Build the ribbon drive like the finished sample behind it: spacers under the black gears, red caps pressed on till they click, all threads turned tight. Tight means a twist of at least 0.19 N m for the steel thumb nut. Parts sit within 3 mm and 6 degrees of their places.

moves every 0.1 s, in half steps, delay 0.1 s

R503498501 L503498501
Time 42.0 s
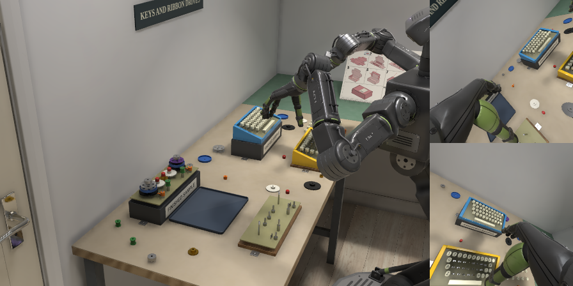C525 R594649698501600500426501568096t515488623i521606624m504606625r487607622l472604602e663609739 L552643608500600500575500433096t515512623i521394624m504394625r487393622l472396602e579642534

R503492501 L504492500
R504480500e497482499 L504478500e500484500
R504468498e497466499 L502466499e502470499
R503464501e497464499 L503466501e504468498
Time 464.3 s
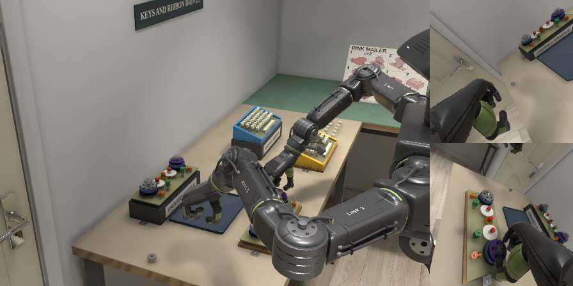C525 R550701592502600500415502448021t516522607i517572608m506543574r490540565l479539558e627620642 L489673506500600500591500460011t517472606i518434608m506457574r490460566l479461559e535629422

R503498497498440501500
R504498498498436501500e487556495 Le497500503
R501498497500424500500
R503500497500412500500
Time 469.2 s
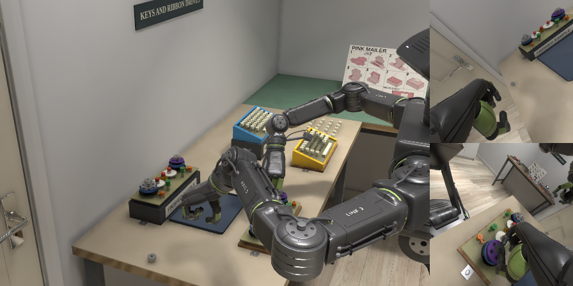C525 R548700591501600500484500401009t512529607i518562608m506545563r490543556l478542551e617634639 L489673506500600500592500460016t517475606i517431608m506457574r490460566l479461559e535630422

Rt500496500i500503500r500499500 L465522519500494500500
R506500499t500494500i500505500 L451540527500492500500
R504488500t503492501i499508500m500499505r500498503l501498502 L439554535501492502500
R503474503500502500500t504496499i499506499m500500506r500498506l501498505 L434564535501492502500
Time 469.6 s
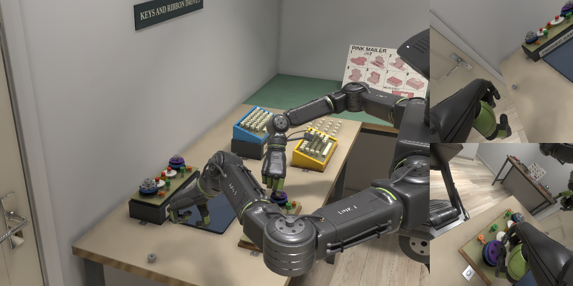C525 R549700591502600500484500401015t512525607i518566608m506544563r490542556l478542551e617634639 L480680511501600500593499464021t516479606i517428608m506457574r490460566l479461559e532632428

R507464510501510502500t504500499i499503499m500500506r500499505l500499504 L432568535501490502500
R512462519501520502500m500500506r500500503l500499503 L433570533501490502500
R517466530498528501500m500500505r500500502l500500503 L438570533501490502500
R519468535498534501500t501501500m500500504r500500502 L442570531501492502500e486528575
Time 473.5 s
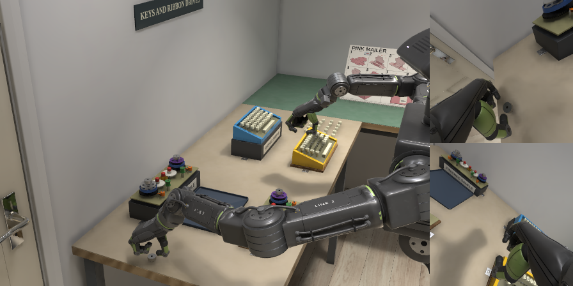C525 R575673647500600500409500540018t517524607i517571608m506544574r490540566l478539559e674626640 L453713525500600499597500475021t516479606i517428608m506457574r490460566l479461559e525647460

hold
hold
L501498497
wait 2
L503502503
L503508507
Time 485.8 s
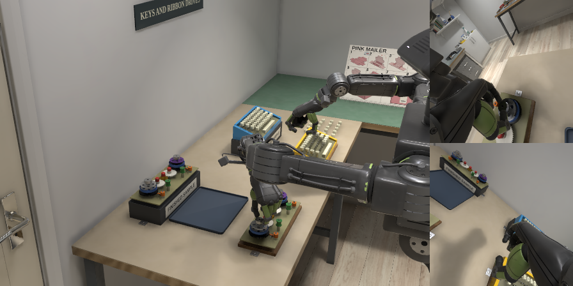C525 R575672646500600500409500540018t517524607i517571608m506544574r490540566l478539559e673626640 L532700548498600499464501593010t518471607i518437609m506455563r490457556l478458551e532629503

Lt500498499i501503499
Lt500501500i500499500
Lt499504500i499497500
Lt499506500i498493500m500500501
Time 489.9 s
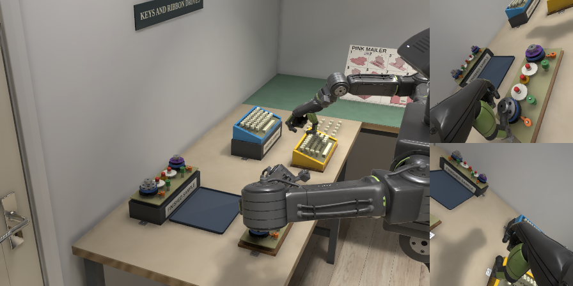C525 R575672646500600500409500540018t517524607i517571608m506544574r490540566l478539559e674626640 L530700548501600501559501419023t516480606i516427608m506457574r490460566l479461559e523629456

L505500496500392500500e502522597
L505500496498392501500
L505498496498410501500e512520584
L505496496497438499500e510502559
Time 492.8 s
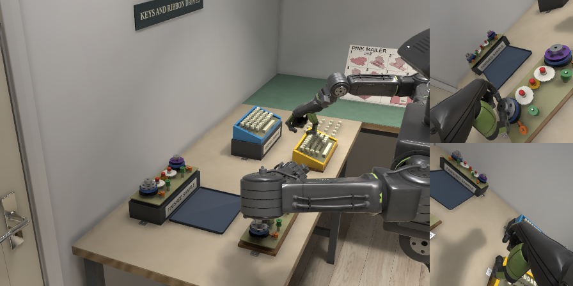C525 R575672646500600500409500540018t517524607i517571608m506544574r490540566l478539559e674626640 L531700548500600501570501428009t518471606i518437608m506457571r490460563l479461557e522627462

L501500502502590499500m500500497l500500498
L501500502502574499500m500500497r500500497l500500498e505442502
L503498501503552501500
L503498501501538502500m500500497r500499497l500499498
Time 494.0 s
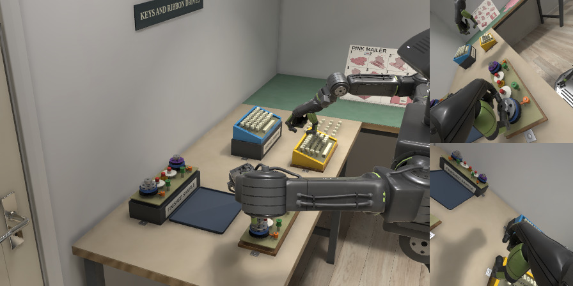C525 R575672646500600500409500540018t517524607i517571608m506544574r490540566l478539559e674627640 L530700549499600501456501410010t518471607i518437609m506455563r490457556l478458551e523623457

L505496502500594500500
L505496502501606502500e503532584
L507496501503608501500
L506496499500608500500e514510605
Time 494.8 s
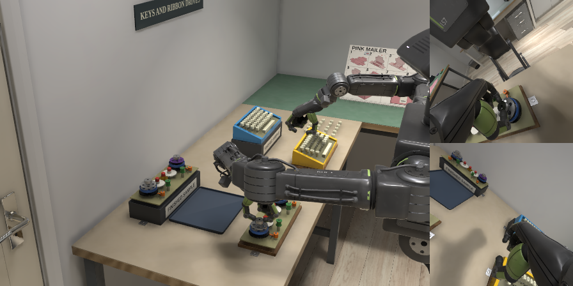C525 R575673647500600500409500540018t517524607i517571608m506544574r490540566l478539559e674627640 L531701549500600503407499537010t519471608i518437609m506455562r490457555l478458551e526633489

L504496498498608501500
L504496498498592501500
L504496498499564503500
L504496498499538503500e508488518
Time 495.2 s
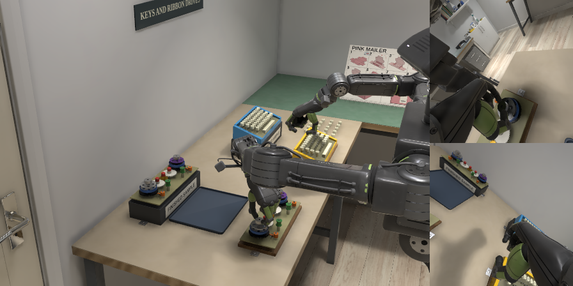C525 R575673647500600500409500540018t517524607i517571608m506544574r490540566l478539559e674626640 L532701548501600502454498589010t519471608i518437609m506455562r490457555l478458551e531631501

hold
Lt500479487i505521486
hold
Lt499480489i504520487
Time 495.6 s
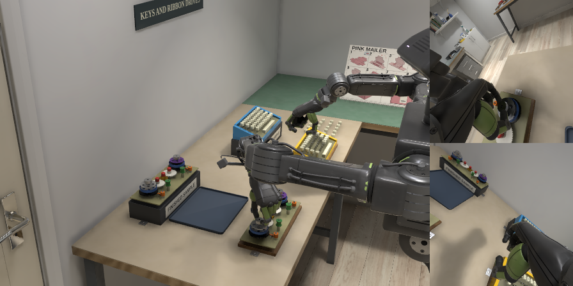C525 R575672647500600500409500540018t517524607i517571608m506544574r490540566l478539559e674626640 L532701548500600502464499593010t519471608i518437609m506455562r490457555l478458551e531629502

Lt500490495i502511495
L504496500500496500500t501500500i499500500
L503496501500492500500t501503500i499498500
L503498501500490500500t500505501i499495500
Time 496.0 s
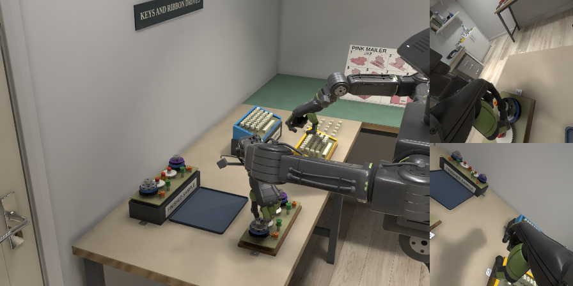C525 R575672647500600500409500540018t517524607i517571608m506544574r490540566l478539559e674626640 L532700549501600502462499592010t519471607i517436609m506455562r490457555l478458551e531629502

L502498499498490501500t499510500i499490499m500501503r500502502l500501502
L501498497498490501500t498505499i499491498m500502507r500501504l500501503
L500498496500476500500i500495498m500501508r500502507l501503504
L500498496500454500500i500500499m500501507l501501505
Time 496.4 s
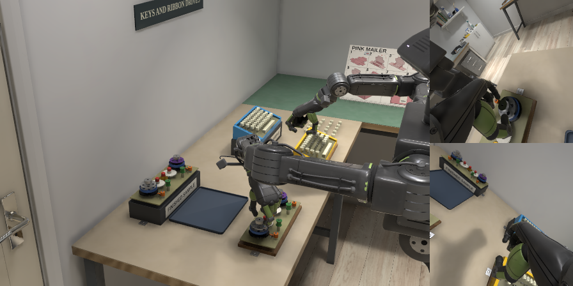C525 R575673647500600500409500540018t517524607i517571608m506544574r490540566l478539559e674626640 L532700549500600501454499589022t517479607i516427608m506457567r490458558l478459553e531630502

L499498498500428500500m500500505r500501503e489512474
L499498498502408499500r500500502l500500503
L499496498501396497500r500500502e475508437
L499498498501396497500l500500502
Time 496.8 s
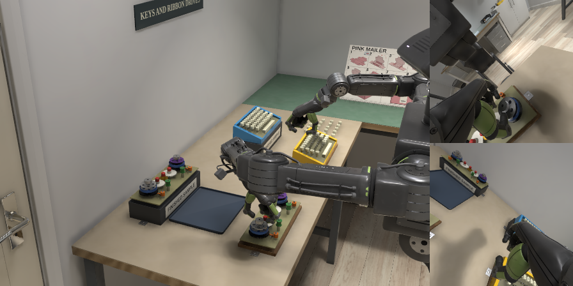C525 R575673647500600500409500540018t517524607i517571608m506544574r490540566l478539559e674626640 L532701549500600502413499549021t517479607i517427607m506457573r490459563l479461558e528632496

L499498498499396498500m500500501r500500502
L498498496499392498500e478502407
L499496498501392497500r500501501
L498498496502392499500e490484400
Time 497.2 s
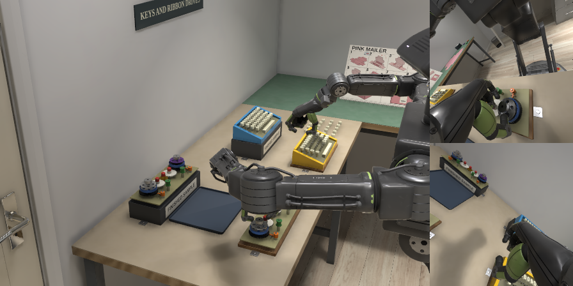C525 R575673646500600500409500540018t517524607i517571608m506544574r490540566l478539559e674626640 L531701549500600501404500472021t517478607i517428607m506457574r490459565l478461559e523633478

L498498496502396499500
L498498496500400500500e499458431
L501500497502414499500e502440460
L503498497502442499500
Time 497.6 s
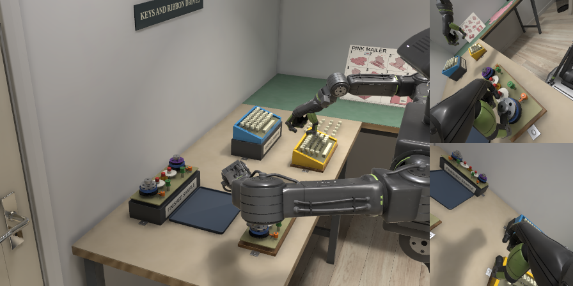C525 R575673646500600500409500540018t517524607i517571608m506544574r490540566l478539559e674626640 L530701549500600501450500414021t517478607i517428607m506457574r490460566l478461559e522628459

L501496497502464499500
L499498498500470500500
L499500498500470500500
L501498497500470500500e507442527
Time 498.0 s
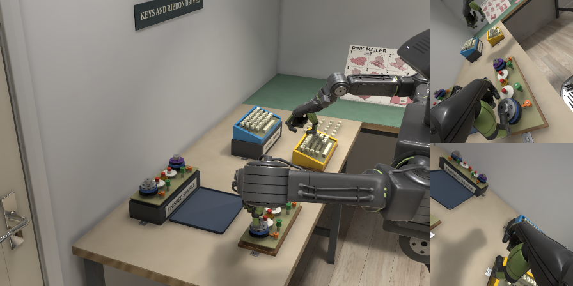C525 R575672647500600500409500540018t517524607i517571608m506544574r490540566l478539559e674627640 L530701549500600501477501403021t517478607i517428607m506457574r490460566l478461559e523618458

L500498496500470500500
L500498496500470500500e511446532
L503500497499470498500
L503498497499468498500
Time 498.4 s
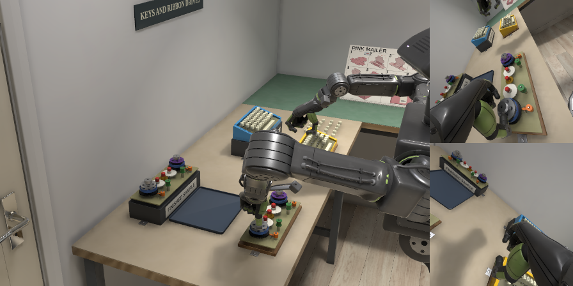C525 R575673647500600500409500540018t517524607i517571608m506544574r490540566l478539559e674626640 L531701549500600501498501400021t517478607i517428607m506457574r490460566l478461559e525605464

L498498496500468500500
L496498495502466499500
L498498496502466499500
L501498497500468500500
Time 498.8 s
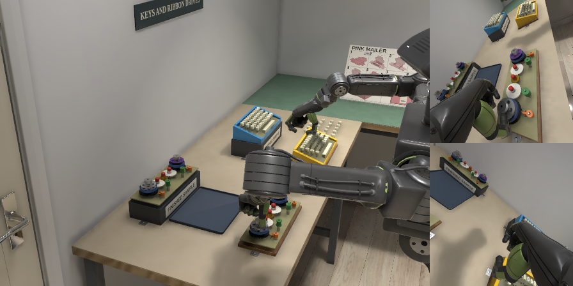C525 R575672646500600500409500540018t517524607i517571608m506544574r490540566l478539559e674626640 L530700548501600502522501403021t517478607i517428607m506457574r490460566l478461559e524613458

L503500497498456501500
L503500497498426501500
L502500495500402500500
L502498495502394499500e497540571
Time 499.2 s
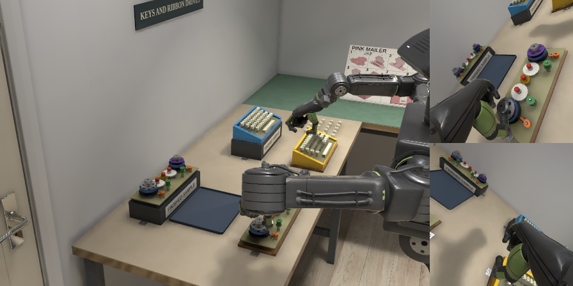C525 R575672647500600500409500540018t517524607i517571608m506544574r490540566l478539559e674626640 L531700548500600501562501421021t517478607i517428607m506457574r490460566l478461559e523622458

L504498494500392500500
L505498496498394501500e508528596
L506498498498406501500e512514590
L504498498498430501500
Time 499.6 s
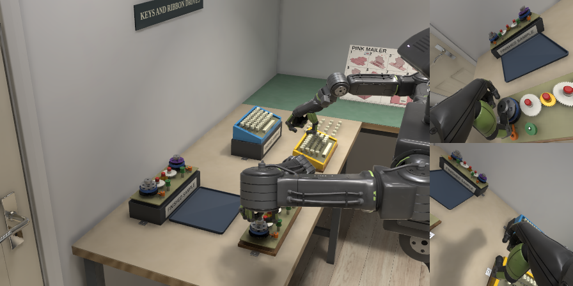C525 R575672647500600500409500540018t517524607i517571608m506544574r490540566l478539559e674626640 L531700548500600502599500488021t517478607i517428607m506457574r490460566l478461559e523630474

L503500497499456498500
L502498495499476498500
L502498495500488500500
hold
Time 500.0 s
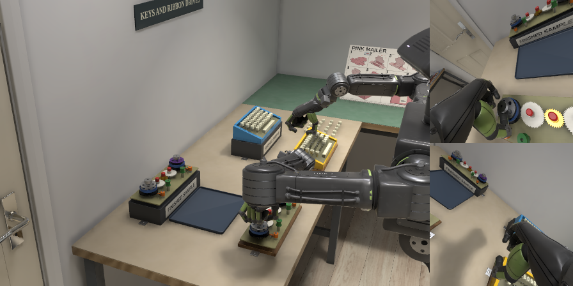C525 R575672647500600500409500540018t517524607i517571608m506544574r490540566l478539559e674626640 L531700548500600502598500519021t517478607i517428607m506457574r490460566l478461559e525632483

hold
L501500497500504500500t500495500i500504501
L501500497500508500500
L499498498500510500500i501505500
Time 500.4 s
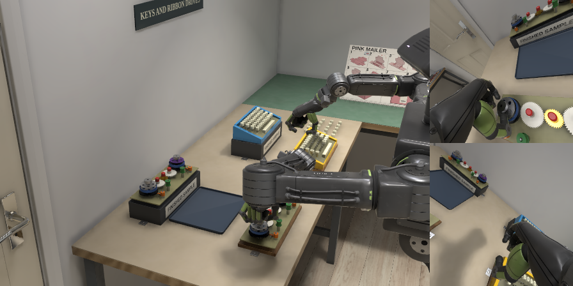C525 R575673647500600500409500540018t517524607i517571608m506544574r490540566l478539559e674626640 L531701548500600502598500518018t517476607i517429608m506457574r490460566l478461559e525633484

L499498498500508500500i501506500
L501498497500508500500i501506500
L501498497500508500500t501499500i501505500
L501498497500508500500t501497500i500501500
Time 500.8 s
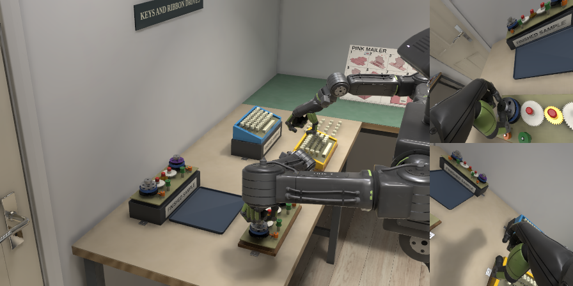C525 R575672647500600500409500540018t517524607i517571608m506544574r490540566l478539559e674626640 L531700548500600502599500511012t517473607i518436608m506457574r490460566l478461559e524632482

L501498497500512500500t501496499i500500499
L501498497500532500500t500494497i501508496m500500499r500500499l501500499e496486480
L499498498501556502500t501487494i503516492m500500497r500500497l501500497
L497498499501580502500t501482491i504521488e488468436
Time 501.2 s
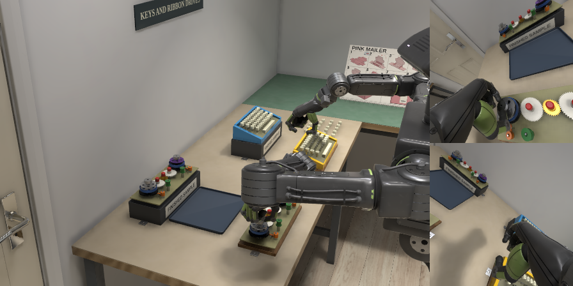C525 R575672647500600500409500540018t517524607i517571608m506544574r490540566l478539559e674626640 L531700548500600501600500493009t518471606i518436608m506457574r490460565l479461559e524630480

L498500501500598500500m500500497r500500497
L500500500500606500500i503519489m500500497r500500497l500500498e497468416
L501500502502606499500t502480490i503521488m500500497l500500498
L501500502500600500500m500500497r500500497l500499498e505458450
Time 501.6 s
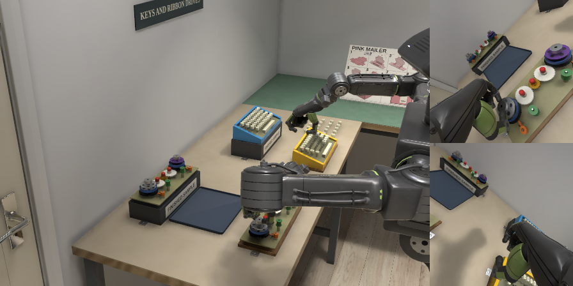C525 R575672646500600500409500540018t517524607i517571608m506544574r490540566l478539559e674626640 L530700548500600501570501428009t517471607i518437608m506457570r490460561l479460556e522624464

L503500501500596500500i504521487m500500497r500500497l501499498e508442488
L503500503503574501500i503521487m500500497l500499498
L503498501503544501500e508452523
L501498502502526499500m500500497r500499498l500499498
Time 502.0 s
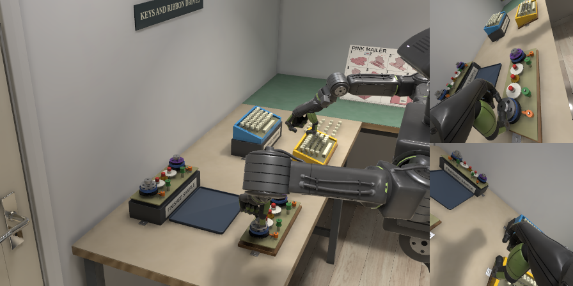C525 R575672647500600500409500540018t517524607i517571608m506544574r490540566l478539559e674626640 L531700548500600501516501401009t517471607i518437609m506457566r490460558l479459553e524613458

L503498501500522500500t502482491i504520488m500499498
L501498502501520502500t503480489i505521486m500499498
L499498503501520502500m500499499r499498499e502496514
L503498501500522500500m500499499e490540476
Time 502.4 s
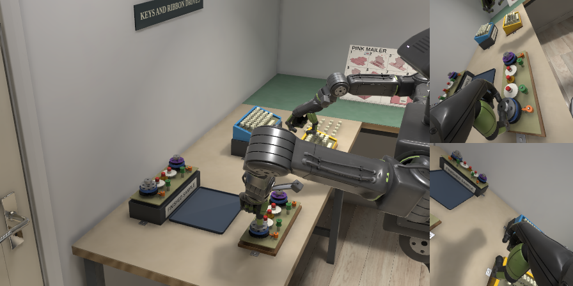C525 R575672647500600500409500540018t517524607i517571608m506544574r490540566l478539559e674626640 L530700548499600501499501400010t517471607i518437609m506456563r491459557l479459551e526603465

L503498501501522497500
L503498501501522497500
L504498500500528500500
L504498500500544500500
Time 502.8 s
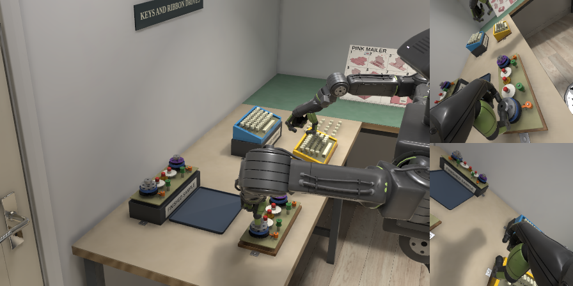C525 R575672646500600501409500540018t517524607i517571608m506544574r490540566l478539559e674627640 L530701549500600501482501402010t518471607i518437609m506455563r490458556l479458551e524612459

L505498502500562500500
L507496501502572499500
L506496499502586499500
L507496501502600499500e500544572
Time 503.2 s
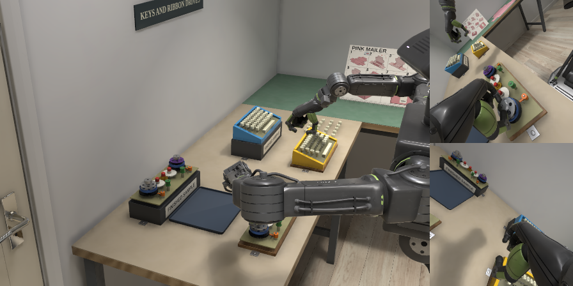C525 R575672646500600500409500540018t517524607i517571608m506544574r490540566l478539559e674627640 L530701549499600501441500420010t519471607i518437609m506455563r490458556l479458551e522627459

L507496501502608499500
L508496499500608500500e510514605
L508496499500610500500e518504603
L507496497500610500500t499480489r500499499e523502601
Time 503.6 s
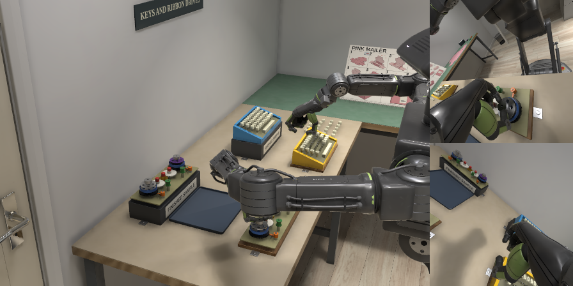C525 R575673647500600500409500540018t517524607i517571608m506544574r490540566l478539559e674626640 L531701549499600502401499486010t519471607i518437609m506455563r490458556l479458551e523633476

L506496498500608500500e528500592
L505496496499608503500
L505496496499608503500e528486571
L503496497498604501500
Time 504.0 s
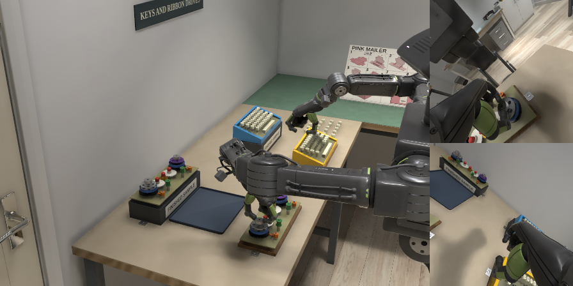C525 R575672647500600500409500540018t517524607i517571608m506544574r490540566l478539559e674626640 L532701549499600503421498561010t519471607i518437609m506455563r490457556l479458551e528633494

L503496497498582501500
L503496497498552501500
L502496499498526501500
L502496499
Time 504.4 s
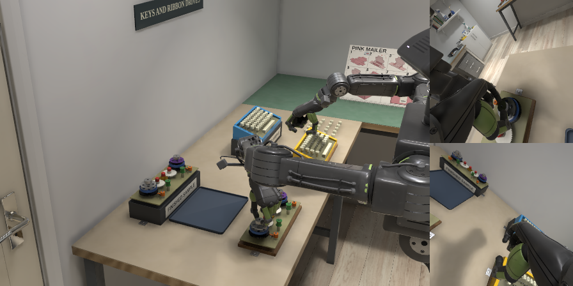C525 R575672647500600500409500540018t517524607i517571608m506544574r490540566l478539559e674626640 L532701548500600502462498593010t519471607i518437609m506455563r490457556l479458551e531630501

hold
hold
L502496499500496500500t499489495i502512494
L502496499500494500500t501500500i500501500e502496504
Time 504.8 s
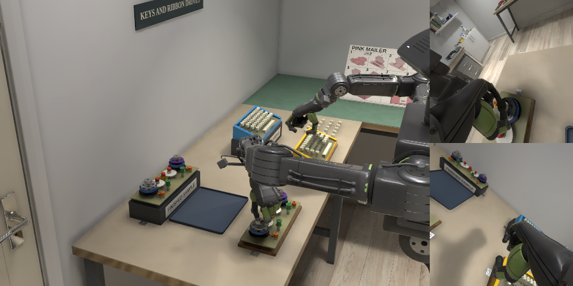C525 R575672646500600500409500540018t517524607i517571608m506544574r490540566l478539559e674626640 L532701548500600502464499593010t519471607i518437609m506455563r490457556l479458551e531630502

L502496499500492500500t500502500i500498500
L502496499500492500500t500505501i499496500
L502498499500490500500t499509500i499490499m500501503r500501502l500501502
L501498497498484501500t498506499i499491498m500501507r500502506l500501504
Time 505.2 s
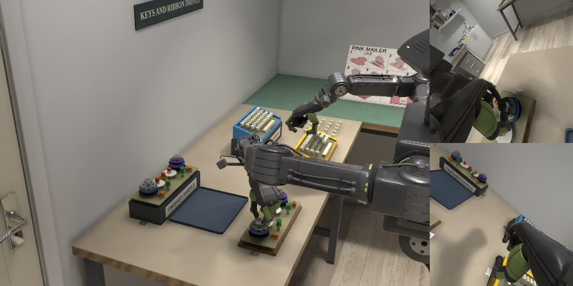C525 R575673647500600500409500540018t517524607i517571608m506544574r490540566l478539559e674627640 L532701549500600502459498591015t518474608i517434609m506455563r490457556l478458551e531630502

L501498497500466500500i500495499m500502507r500502506l500501503
L501498497500444500500t499500499m500501507r500503504l501501505
L499498498500420500500i500501500m500500505r500500504e487512469
L499496498501404497500i500501500l501501504
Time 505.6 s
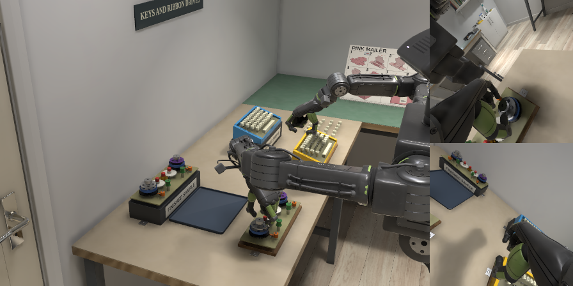C525 R575672647500600500409500540018t517524607i517571608m506544574r490540566l478539559e674627640 L532701549500600501431499573022t517479606i517427608m506457571r490460562l479460556e530632500

L499498498501396497500i500501500r500499503l500500502e474510435
L499498498501394497500m500500501r500500502
L498496496499394498500l500500501e477502410
L498496496501394497500
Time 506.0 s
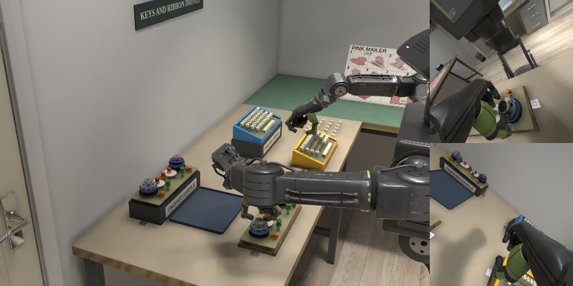C525 R575673647500600500409500540018t517524607i517571608m506544574r490540566l478539559e674627640 L531701549500600501400500503021t517479606i517428608m506457574r490460565l479460559e525634486

L498500496502394499500e486490401
L498500496499394498500
L500498496499400498500
L501498497502408499500e500460439
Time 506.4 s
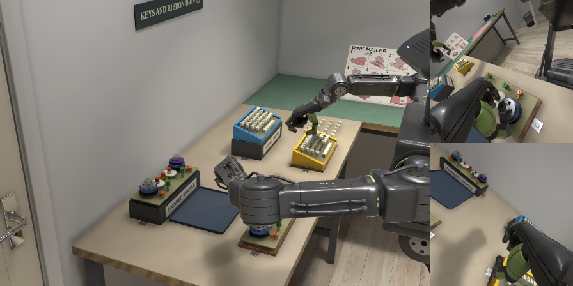C525 R575672646500600500409500540018t517524607i517571608m506544574r490540566l478539559e674626640 L530701549500600500428500431021t517479606i517428608m506457574r490460566l479461560e522632465

L501498497502426499500
L501498497502448499500e502448490
L501500497500462500500
L499498498500466500500
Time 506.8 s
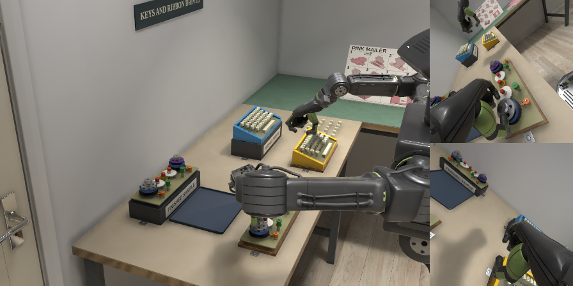C525 R575673647500600500409500540018t517524607i517571608m506544574r490540566l478539559e674627640 L531701549500600501468501405021t517479606i517428608m506457574r490460566l479461560e523622457

L499498498500466500500
L500498496500466500500
L500498496500466500500e508450525
L503498497499466498500e501492502
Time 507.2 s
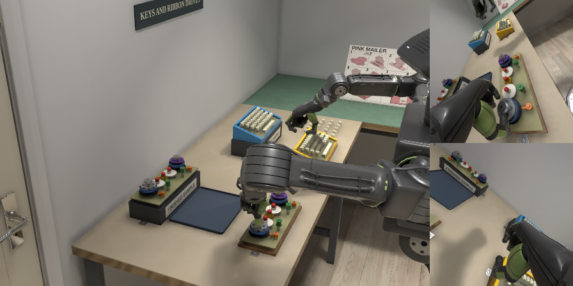C525 R575672647500600500409500540018t517524607i517571608m506544574r490540566l478539559e674627640 L530701549500600501492501400021t517479606i517428608m506457574r490460566l479461560e524611460

R501498497 L503500497499464498500e493538473
L498500496500462500500
L498498494501460502500
L498498496501462502500
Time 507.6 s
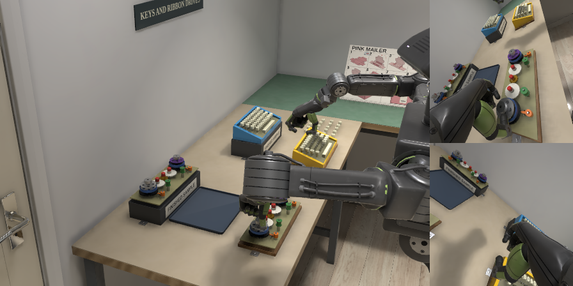C525 R575673646500600500409500540018t517524607i517571608m506544574r490540566l478539559e674626640 L531701548500600501519501402021t517479606i517428608m506457574r490460566l479461560e523615457

L501500497500450500500
L502500495499422498500
L502498495500402500500
L502498495500394500500e497542571
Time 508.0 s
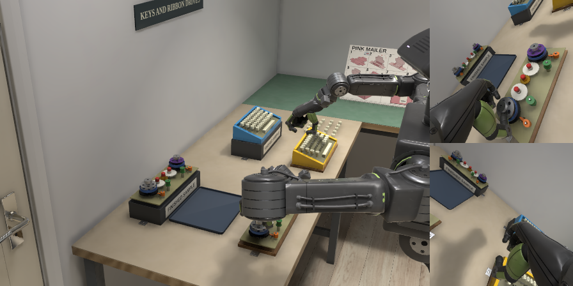C525 R575672647500600500409500540018t517524607i517571608m506544574r490540566l478539559e674626640 L531701548501600501562500422021t517479606i517428608m506457574r490460566l479461560e523625457

L503498497500392500500
L503498497500394500500e509528598
L505500496498406501500
L505498496497430499500
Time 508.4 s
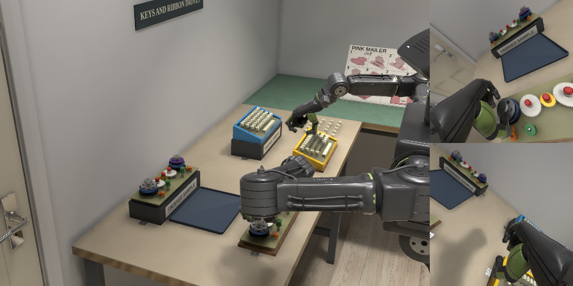C525 R575673647500600500409500540018t517524607i517571608m506544574r490540566l478539559e674626640 L531700548500600503599500489021t517479606i517428608m506457574r490460566l479461560e523633474

L505498496497456499500
L502500495500478500500e506498524
L501500497500490500500
hold
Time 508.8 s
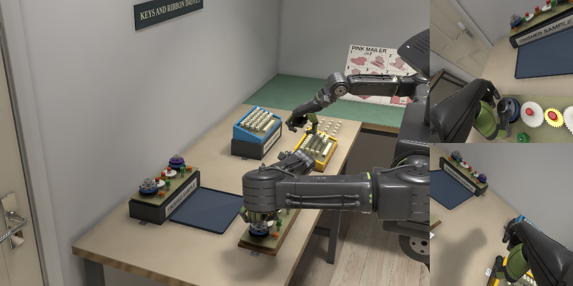C525 R575672647500600500409500540018t517524607i517571608m506544574r490540566l478539559e673626640 L531701548500600502598500518021t517479606i517428608m506457574r490460566l479461560e525636482

hold
hold
hold
L501498497500504500500t500495500i500505500
L501498497500508500500
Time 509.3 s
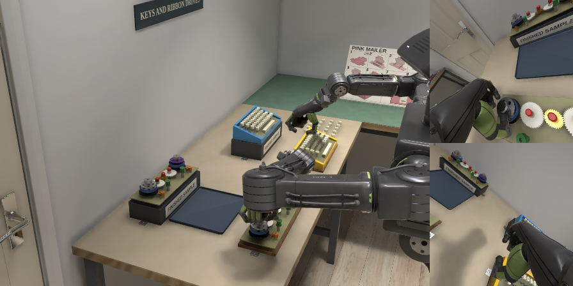C525 R575673647500600500409500540018t517524607i517571608m506544574r490540566l478539559e674626640 L531701548500600502598500519021t517479606i517428608m506457574r490460566l479461560e525636483

L501498497500508500500i500505500
L501498497500506500500i501505500
L501498497500506500500t501499500i501505500
L501498497501508502500t501498500i501505500
